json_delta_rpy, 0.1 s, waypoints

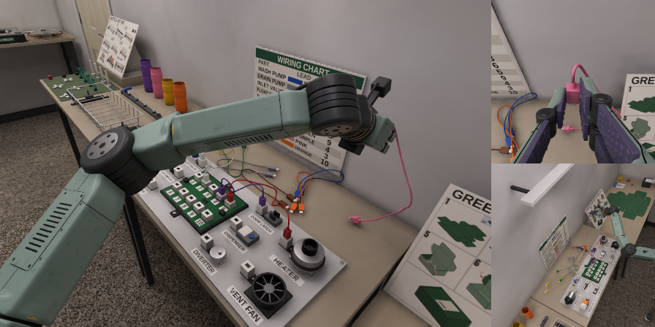R 950 -89 1169, 86 -2 -52, -2 -100 0, 15. Base. Camera 399 -274 1450, 57 60 -57, 74 -67 3

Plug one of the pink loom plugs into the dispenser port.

{"arm": {"position": {"x": -1.1, "y": 1.8, "z": 1.6}, "rotation": {"roll": -0.1, "pitch": -0.1, "yaw": 0.0}, "grip": 0.00}, "base": {"forward": -5.5, "left": 9.6, "turn_left": 0.0}}
